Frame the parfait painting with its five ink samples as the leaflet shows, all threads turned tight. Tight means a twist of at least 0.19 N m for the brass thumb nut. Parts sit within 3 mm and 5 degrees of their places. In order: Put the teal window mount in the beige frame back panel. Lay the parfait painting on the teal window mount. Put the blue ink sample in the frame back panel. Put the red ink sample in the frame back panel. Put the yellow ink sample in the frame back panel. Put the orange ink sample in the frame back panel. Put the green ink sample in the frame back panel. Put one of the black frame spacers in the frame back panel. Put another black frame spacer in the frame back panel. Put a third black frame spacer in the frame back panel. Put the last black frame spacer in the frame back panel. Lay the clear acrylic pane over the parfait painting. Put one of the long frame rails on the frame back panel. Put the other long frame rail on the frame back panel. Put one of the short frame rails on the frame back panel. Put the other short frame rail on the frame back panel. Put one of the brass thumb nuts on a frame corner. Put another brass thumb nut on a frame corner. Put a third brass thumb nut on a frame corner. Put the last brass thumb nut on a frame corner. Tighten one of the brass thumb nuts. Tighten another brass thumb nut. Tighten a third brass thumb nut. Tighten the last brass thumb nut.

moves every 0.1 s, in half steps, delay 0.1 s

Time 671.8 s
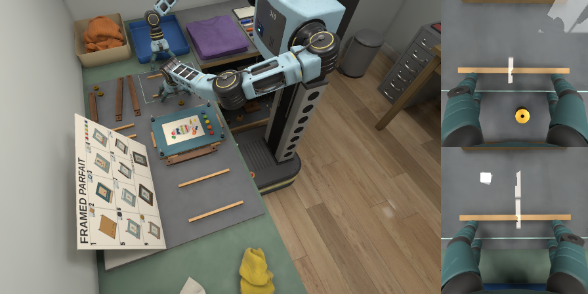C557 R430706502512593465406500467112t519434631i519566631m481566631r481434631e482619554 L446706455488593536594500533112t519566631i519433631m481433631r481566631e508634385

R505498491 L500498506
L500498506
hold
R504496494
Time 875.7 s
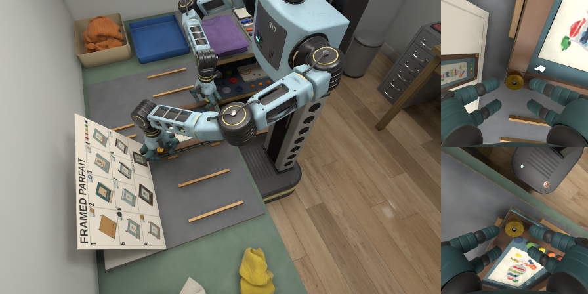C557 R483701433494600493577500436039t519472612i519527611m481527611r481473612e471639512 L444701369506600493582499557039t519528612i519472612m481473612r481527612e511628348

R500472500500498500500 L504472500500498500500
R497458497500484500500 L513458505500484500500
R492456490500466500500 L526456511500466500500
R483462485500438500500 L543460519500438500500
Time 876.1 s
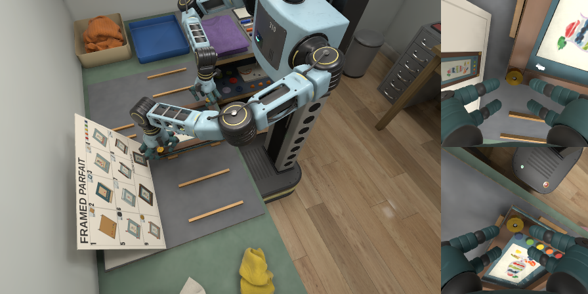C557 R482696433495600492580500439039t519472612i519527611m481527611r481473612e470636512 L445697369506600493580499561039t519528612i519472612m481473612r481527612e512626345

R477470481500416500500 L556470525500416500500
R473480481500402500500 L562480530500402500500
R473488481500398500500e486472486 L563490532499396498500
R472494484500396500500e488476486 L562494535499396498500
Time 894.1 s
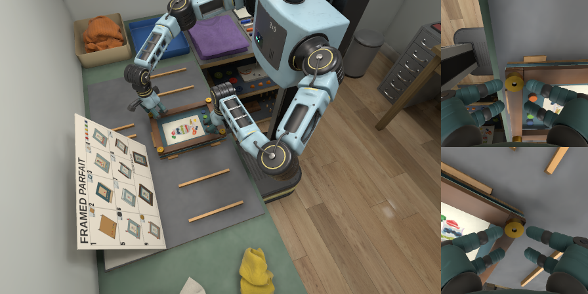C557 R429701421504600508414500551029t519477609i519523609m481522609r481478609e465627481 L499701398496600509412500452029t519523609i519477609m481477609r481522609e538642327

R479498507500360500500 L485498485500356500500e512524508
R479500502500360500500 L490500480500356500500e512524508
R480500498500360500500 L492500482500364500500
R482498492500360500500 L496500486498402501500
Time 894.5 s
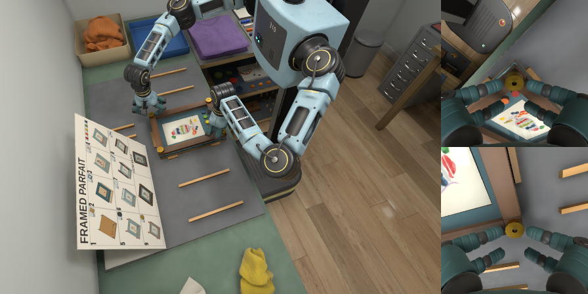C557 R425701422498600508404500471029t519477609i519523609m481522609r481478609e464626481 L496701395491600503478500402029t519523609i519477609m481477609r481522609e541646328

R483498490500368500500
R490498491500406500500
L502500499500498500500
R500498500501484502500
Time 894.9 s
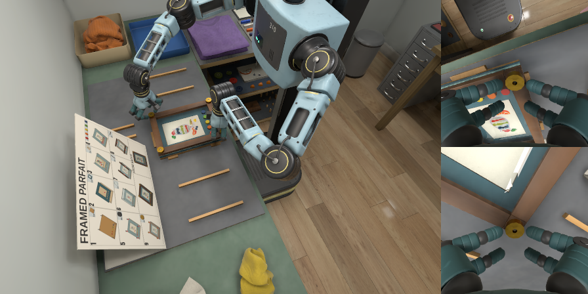C557 R422701420493600505438500421029t519477609i519523609m481522609r481478609e464625480 L496701394491600500500500400029t519523609i519477609m481477609r481522609e541648329

hold
hold
R503500501500502500500t500505500i500495500m500495500r500505500 Lt500495500i500505500m500505500r500495500
R503498501500504500500 L503498501500504500500
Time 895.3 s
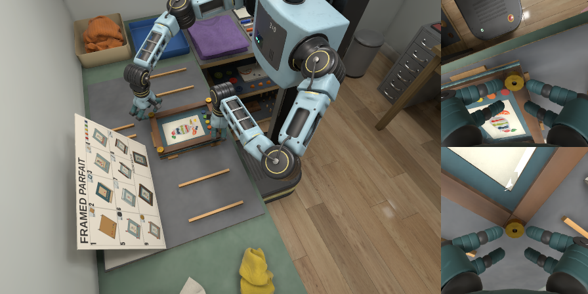C557 R422701420493600506439500420028t519478609i519522609m481522609r481478609e464625480 L496701394491600500500500400028t519522609i519478609m481478609r481522609e541648329

R503498501500506500500t500505500i500495500m500495500 L503498503t500495500i500505500m500505500
R503498501500506500500t500501500i500500501m500495500r500505500 L503498503500506500500t500495500i500502500m500505500r500495500
R503498501500506500500t500503498i500496498m500497498r500503499 L503500503500506500500t500498498i500504498m500503498r500497498
R503500503500514500500t500507495i500489493m500491494r500509494 L503500503500514500500t500494495i500511493m500509494r500491494
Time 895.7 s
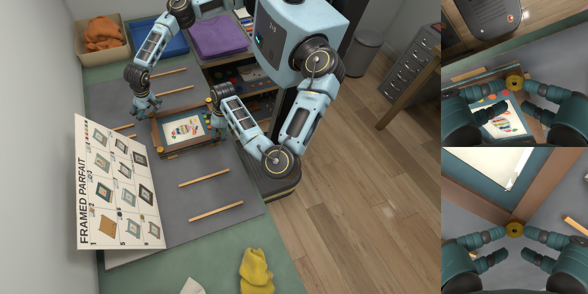C557 R422701420493600506437500422022t519481610i519519610m481516609r481484608e464625480 L496701394491600500497500400020t519518610i519481609m481484609r481516608e541647329

R509500507500554500500t500511492i500484488m500487490r500513490 L504500509500552500500t500490492i500516488m500513489r500487490
R515500511500600500500t500510493i500486490m500489492r500510492 L507500517500594500500t500492494i500513491m500509493r500491493
R522502512500634500500t500507497i500490495m500495498r500505498 L510502520500628500500t500494497i500509495m500505498r500495498
R525502509500648500500t500508497i500489494 L515502520500642500500t500493498i500510495m500501502r500499502e484472492
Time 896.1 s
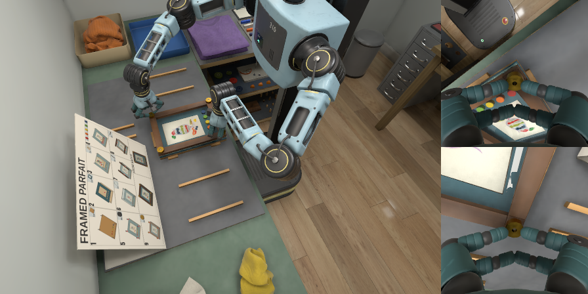C557 R424701421496600508414500449015t519484607i519516607m481506601r481494601e464625480 L496701396492600503464500407015t519516607i519485607m481493601r481506601e540646328

R528502504500650500500t500507498i500490496m500500503r500500503 L520502518501646502500i500509496m500500502r500500502e484468492
R527502497500652500500t500506498i500491496m500501502r500499502 L523502514501646502500t500494498e484468492
R525504492500652500500t500505498i500492497m500501502r500499502 L525504509502646499500t500494498i500508496m500500501r500500501
R523504488502652499500t500505499i500493498m500502502r500498502 L526504504502646499500t500495499i500507498m500498502r500502502
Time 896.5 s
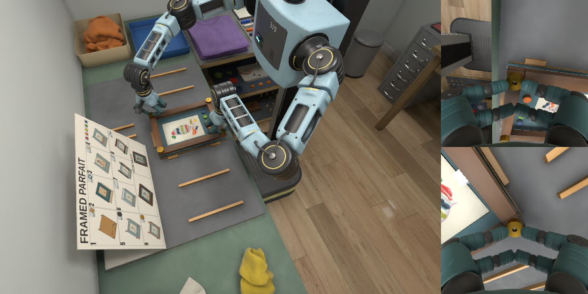C557 R429701421504600507410500544015t519485608i519516608m481507605r481492605e464627481 L500701399497600508403499475014t519516608i519485608m481493604r481507604e537640327

R519504483502652499500t500504499i500495498m500503502r500497502 L525504498502646499500t500496499i500505498
R514504481502652499500t500503500i500496499m500504502r500496502 L526504494502646499500m500497502r500503502
R509504479500652500500t500502500i500497499m500504502r500496502 L524506490500646500500t500497500i500504499m500497502r500503502
R504504479499650498500 L520506485500644500500i500503499m500497502r500503502
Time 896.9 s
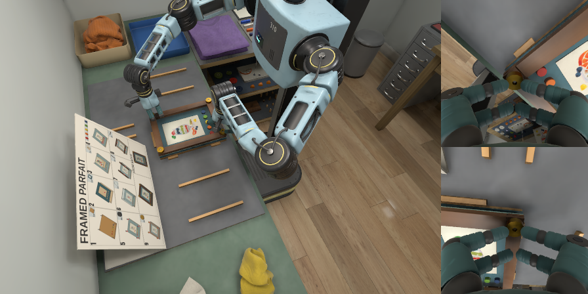C557 R431701418508600502478500598015t519485609i519516609m481511607r481489607e465628481 L504701398505600507418500557014t519515608i519485608m481490606r481510606e535636326

R500506478499652498500t500501500i500498500r500497502 L516506482500644500500t500498500e482468499
R495506478499652498500m500502501 L513506479501646497500i500502499m500498501r500502501e483470501
R490506480499652498500 L508506477499646498500e483470501
R485506485499652498500t500502500 L503504477499646498500
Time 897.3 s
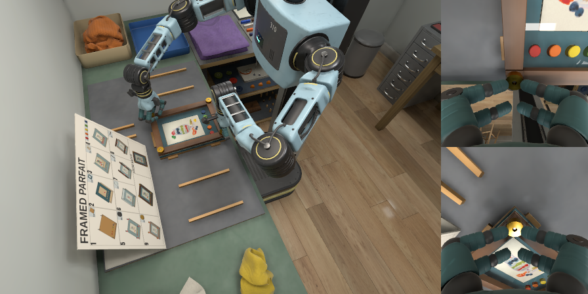C557 R430701414507600494562500579015t519485609i519516609m481513608r481487608e465629481 L506701394508600501489500599015t519515608i519484608m481488607r481512607e532630326

R483506490499652498500i500497499m500499500r500501500 L499504477499646498500t500498500i500503499
R480506493500652500500r500501499 L493504477499646498500i500504499m500501500r500499500
R478506498500652500500 L488504481499646498500
R478506505500652500500 L485506485499646498500
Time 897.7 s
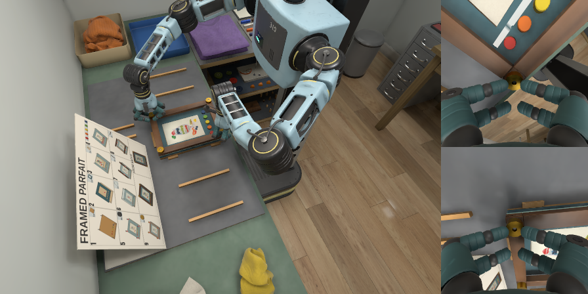C557 R427701412501600491599500513015t519485609i519516609m481512608r481487608e465630481 L505701391507600495559500580015t519515608i519484608m481488607r481512607e530627326

R480506510497652499500 L482506488499646498500
R482506514498652501500 L480506493500646500500
R486506519498652501500m500501500 L478506498498646501500e482468508
R490506522500652500500 L477506503498646501500i500503499m500499500r500501500
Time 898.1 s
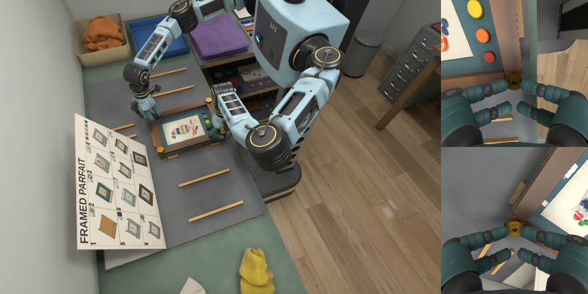C557 R422701414493600495564500423015t519485609i519516609m481512608r481487608e465630481 L501701389500600492600500498014t519515608i519484608m481489607r481511607e528621326

R495506524498652501500 L480506508498646501500
R499506524500644500500 L481506512498638501500
R501506517498602501500 L487506510498598501500
R502506510500554500500 L494506507498552501500i500504499
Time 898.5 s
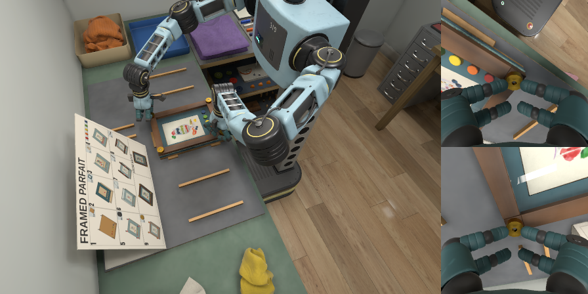C557 R421701418492600501488500401015t519485609i519516609m481513608r481487608e466631481 L498701390493600494569500427015t519515608i519484608m481488607r481512607e525616327

Lt500498500m500501500r500499500
R501506502501504502500
hold
hold
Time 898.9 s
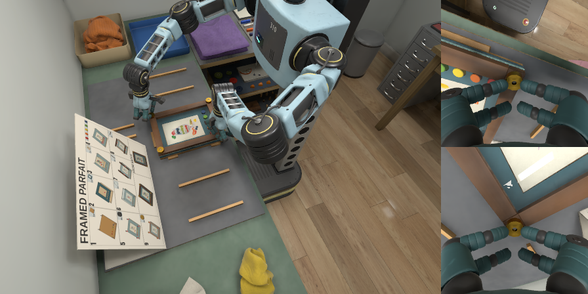C557 R421701418491600501480500402015t519485609i519516609m481513608r481487608e466631481 L497701391493600494563500423015t519515608i519484608m481489607r481511607e525616328

Rt500501500i500498499 Li500503499
R500506500500498500500i500499500 Lt500499500i500501500
R502506499500494500500t500499500i500501500m500501500r500499500 L502506499500494500500t500501500i500499500m500499500r500501500
R501506497500482500500t500496500i500504500m500504500r500496500 L504506498500482500500t500504500i500497500m500496500r500504500
R501506491501442502500t500494500i500506500m500506500r500494500 L508504494498442501500t500506500i500494500m500494500r500506500
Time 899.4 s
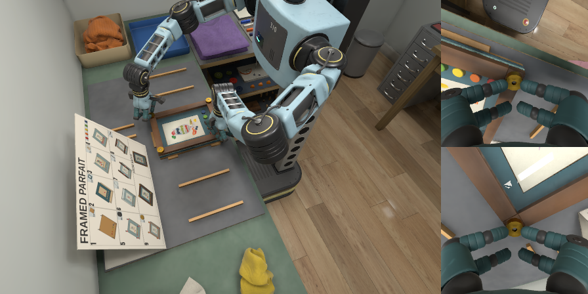C557 R421701418492600501483500401016t519484608i519516608m481514608r481486608e466631481 L497701390494600494566500425015t519515607i519484607m481488607r481512607e525616328

R502504484501398502500t500492501i500509501m500508501r500492501 L514504492498402501500t500509502i500491502m500491501r500510501
R507502480501364502500t500492501i500508501r500493501 L520502490498370501500t500507501i500490502m500492501
R513498479500352500500t500496501i500504501m500505501 L524500494500358500500t500503501i500493502m500494501r500506501
R516496482498350501500t500499500i500499500 L525498498498356501500i500500501r500503501
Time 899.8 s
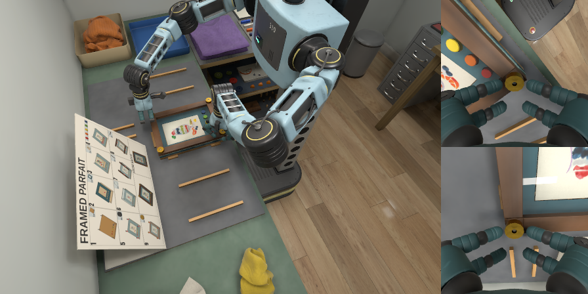C557 R422702414492600496549500413033t519476609i519525609m481521609r481479608e466631481 L500702389499600491598500480032t519524609i519475609m481479608r481521608e527621327

R520498485498350501500t500502500i500498500 L526500504498356501500t500499500m500498501
R521498489498350501500 L523500508498356501500i500502500
R526500494500350500500 L522500512500356500500e514524496
R526498500500348500500 L520500516500356500500
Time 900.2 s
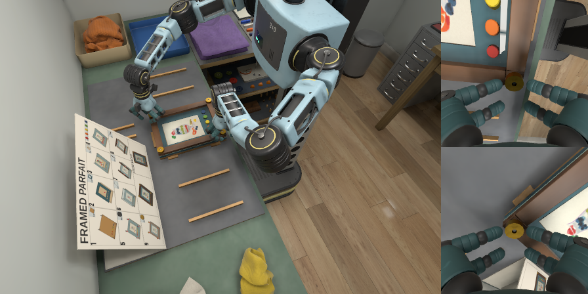C557 R425701412499600491599500483029t519477609i519523609m481522609r481478609e465631481 L504701390506600492579500561030t519523609i519477609m481478609r481522609e529626326

R528500504500348500500 L517500519500356500500
R524500510500350500500 L512500523500356500500
R523500514500350500500 L506500526500356500500
R519498520500350500500 L500500526500356500500
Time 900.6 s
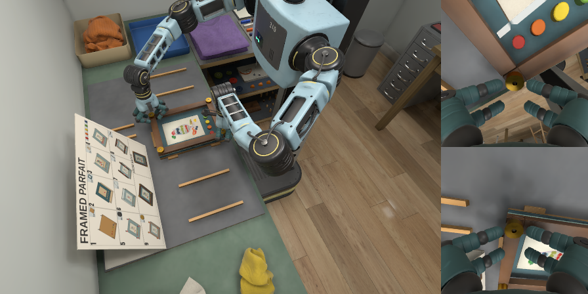C557 R430702413506600494575500566029t519478609i519523609m481523609r481478609e465630481 L506701393510600500506500600030t519523609i519477609m481478609r481522609e532630326

R514498522500350500500 L495500524498356501500
R508498525500350500500 L491500521498356501500
R504500526500350500500 L489500520500356500500e513524501
R500500526500350500500 L485500515500356500500e513522501
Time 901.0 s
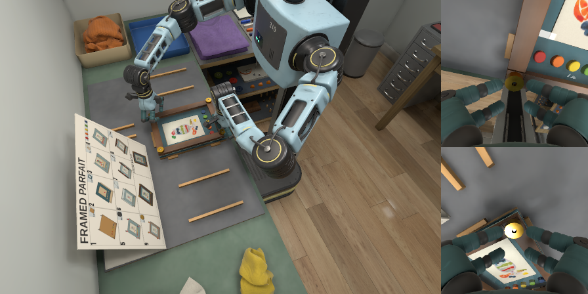C557 R431701417509600501496500600029t519478609i519523609m481523609r481478609e465629481 L505702397507600506429500571030t519523609i519477609m481478609r481522609e534635326

R493498525500350500500 L481500512500356500500e512522502
R488498522500348500500 L479500507500356500500e514524503
R484498518500348500500 L479500502500354500500
R482500514500350500500 L480498498500354500500
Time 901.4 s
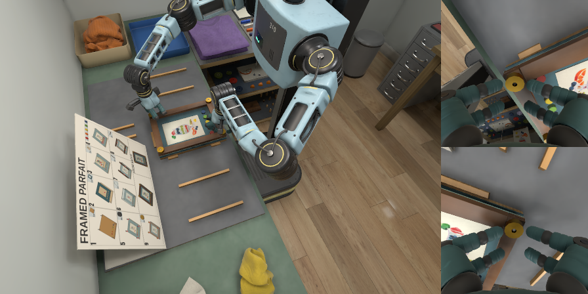C557 R429702421505600507420500560029t519478609i519523609m481523609r481478609e465627481 L501702399500600509400500493030t519523609i519477609m481478609r481522609e537639326

R480498508500350500500 L480498493500356500500
R478498505500350500500 L482500488498356501500
R478498498500350500500 L485500485498356501500
R478500494500350500500 L488500481498356501500e513526510
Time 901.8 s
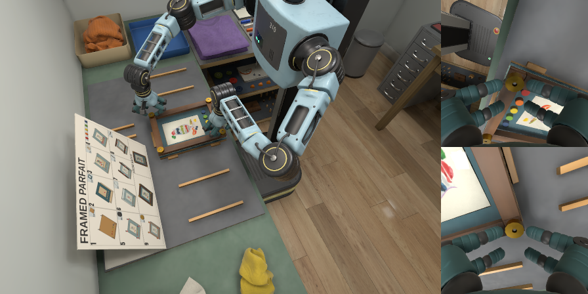C557 R425701422498600508403500476029t519478609i519523609m481523609r481478609e464626481 L497702397493600506440500420030t519523609i519477609m481478609r481522609e539644328

R481500491500358500500 L492500482500364500500e512522508
R488498492500398500500 L496500486500404500500
R496498495 L501500493500448500500
R499498498501482502500
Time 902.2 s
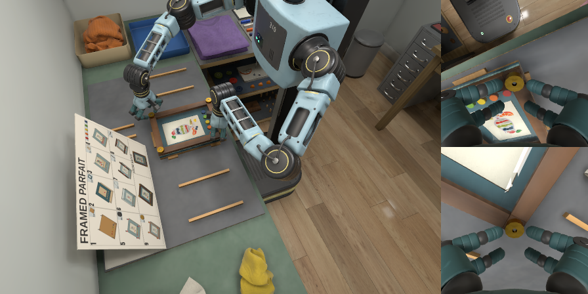C557 R422701420493600506438500421029t519478609i519523609m481523609r481478609e464625480 L496702394491600500499500400030t519523609i519477609m481478609r481522609e541647329

hold
R503498501
hold
hold
R503498501499504498500t500505500i500495500m500495500r500504501 L500498500499502503500t500495500i500505500m500505500r500495500
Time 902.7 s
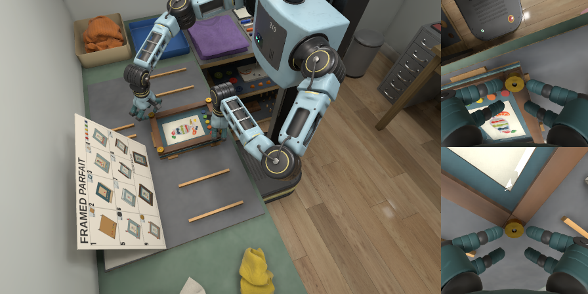C557 R422701420492600506440500420029t519478609i519523609m481523609r481478609e464625480 L496702394491600500500500400030t519523609i519477609m481478609r481522609e541647329

L498498501499504503500
R503498501500506500500t500505500i500495500m500495500r500505500 L499498503499506503500i500505500m500505500r500495500
R503498503500506500500t500500499i500495500m500495500r500505500 L499498503500506500500t500495500i500501500m500505500r500495500
R503500503500506500500t500502498i500497498m500497498r500503498 L501498502500506500500t500496498i500507496m500506497r500494497
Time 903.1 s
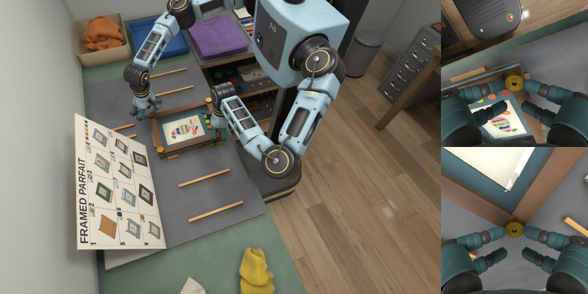C557 R422701420493600506437500422021t519482609i519519609m481517609r481482609e464625480 L496701394490599500497500400022t519519609i519481610m481483609r481517609e541647329

R503500503500514500500t500507495i500490493m500491494r500509494 L502498504500514500500t500492494i500513491m500511492r500489492
R509500507500554500500t500508495i500489492m500491493r500509493 L505500511500552500500t500490492i500517487m500513489r500487489
R515500511500600500500t500504498i500493496m500496497r500504497 L507500517500596500500t500494495i500512492m500507494r500493494
R522502512500634500500t500503500i500496499m500500501r500500501 L513502521500628500500t500492497i500512494m500505499r500495499
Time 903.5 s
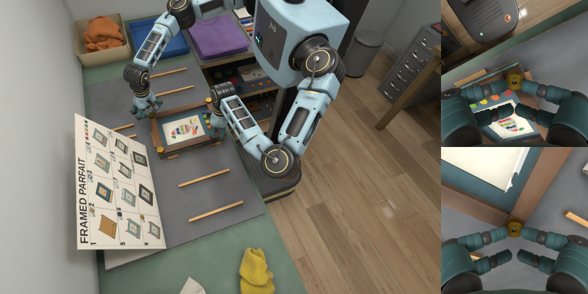C557 R423701421495600507419500441015t519484607i519516607m481509604r481491604e464626480 L496701395491600502473500404015t519516607i519484607m481494601r481506601e540646328

R525502509500646500500r500499502 L517502519500642500500t500493497i500511495m500501502r500499502
R528502504501650502500t500504500i500495499m500500502 L520502516500646500500t500494498i500510496m500500502r500500502
R528502499501652502500t500505499i500493498m500498500r500502500 L522504512500646500500i500509496m500499502r500501502e484470492
R526504494502652499500i500492497m500497499r500503499 L525504507500646500500t500495498i500508497e484468492
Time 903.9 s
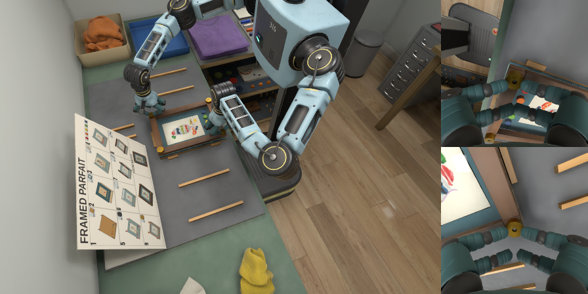C557 R427701422502600508403500524015t519485608i519516608m481510606r481490605e464627481 L499701399496600508410500456015t519516608i519484608m481493604r481507604e538641327

R523504488501652497500t500506497i500491495m500497498r500503498 L525504503502644499500t500496499i500506498m500498502r500502502
R519504483501652497500t500505498i500492496m500499500r500501500 L524504496502644499500i500505498m500497502r500503502
R516504480500652500500t500504498i500493497m500501501r500499501 L525504492502646499500t500497499i500504499m500497502r500503502
R510504478500652500500t500503499i500495498m500503502r500497502 L522504486502646499500t500498500i500504499m500497502r500503502
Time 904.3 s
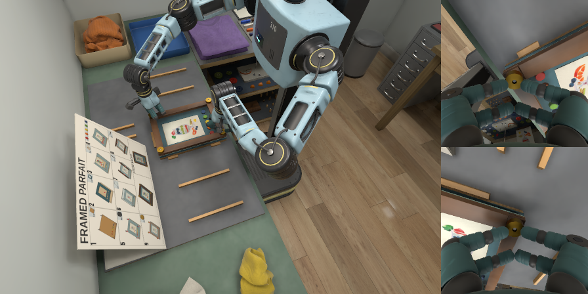C557 R431701419508600504457500590015t519485608i519516608m481508605r481492605e465628481 L503701399503600509408500539015t519515608i519484608m481490606r481509606e535636326

R506504478500652500500t500503500i500496499r500497503 L519504483502646499500i500503499
R500504478501652497500t500502500m500503502r500497502 L513504479502646499500m500498501r500502501
R495506478499652498500i500497499 L510504476500646500500e483472501
R490506480499650498500m500502501r500498501 L505506476500644500500e481470501
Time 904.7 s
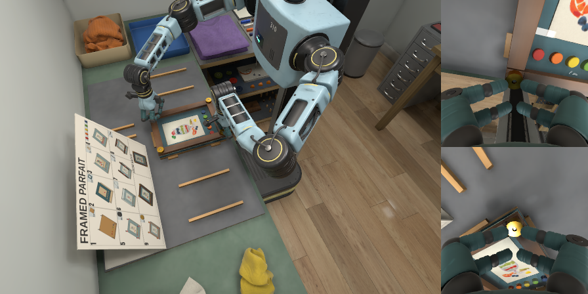C557 R431701415508600496544500590015t519485609i519516609m481511607r481489607e465629481 L506701396509600503469499595015t519515608i519484608m481488607r481511607e533632326

R487506484500650500500m500502501 L499506477499644498500i500503500
R482506488500652500500e501500497 L494504476499644498500
R480506493499652498500 L489504479499646498500i500504500m500501500r500499500
R478506498499652498500 L484506483499646498500i500504499
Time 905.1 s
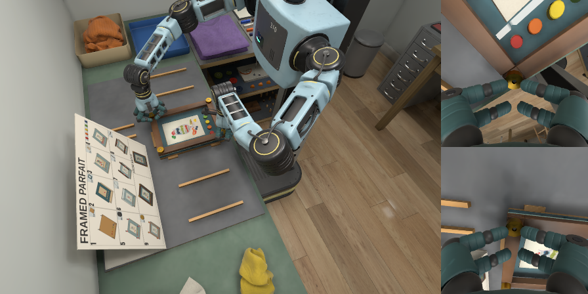C557 R427701412502600492597500523015t519485609i519516608m481513608r481488608e465630480 L506701391508600495551500586015t519515608i519484608m481488607r481512607e530627326

R478506505499652498500m500499500 L481506486499646498500
R480506508500652500500r500501500 L478506490499646498500
R482506514498652501500 L476506495499646498500m500499500r500501500
R486506519498652501500 L477506501498646501500i500503500
